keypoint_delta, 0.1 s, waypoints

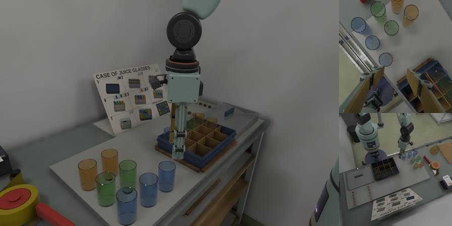R 42 369 594, 0 100 2, -9 -2 100, 76. Camera 1363, 2 40 91, 100 -5 0

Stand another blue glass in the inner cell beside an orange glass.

R484505469499498493499503493
